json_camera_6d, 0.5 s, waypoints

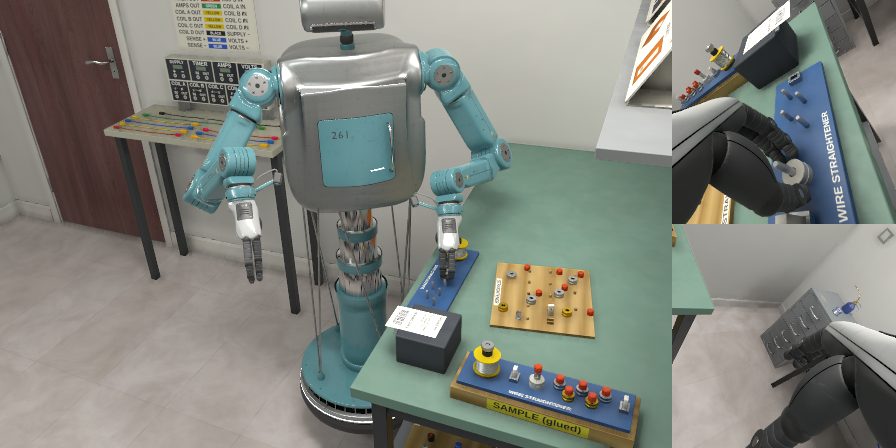R -176 83 1412, 7 87 49, 12 49 -87, 96, tips 15 -12 123, 21 106 124, 4 106 125. L 277 116 1624, 7 87 49, 3 -50 87, 30, tips 15 -23 125, 24 -67 126, 6 -69 126. Base. Camera 1778, -7 -87 -49
{"right": {"position": [-0.176, 0.083, 1.412], "rotation": [0.991, -0.120, 0.065, 0.116, 0.485, -0.867], "gripper": 0.096, "thumb": [0.015, -0.012, 0.123], "index": [0.021, 0.106, 0.124], "middle": [0.004, 0.106, 0.125]}, "left": {"position": [0.277, 0.116, 1.624], "rotation": [-0.997, 0.050, 0.061, 0.028, -0.497, 0.867], "gripper": 0.030, "thumb": [0.015, -0.023, 0.125], "index": [0.024, -0.067, 0.126], "middle": [0.006, -0.069, 0.126]}, "base": [0.000, 0.000, 0.000]}

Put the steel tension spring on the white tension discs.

{"right": {"position": [-0.175, 0.082, 1.412], "rotation": [0.991, -0.120, 0.065, 0.116, 0.485, -0.867], "gripper": 0.096, "thumb": [0.015, -0.012, 0.123], "index": [0.021, 0.106, 0.124], "middle": [0.004, 0.106, 0.125]}, "left": {"position": [0.279, 0.088, 1.602], "rotation": [-0.997, 0.050, 0.061, 0.028, -0.497, 0.867], "gripper": 0.017, "thumb": [0.015, -0.029, 0.125], "index": [0.024, -0.062, 0.125], "middle": [0.006, -0.063, 0.126]}, "base": [0.000, 0.000, 0.000]}
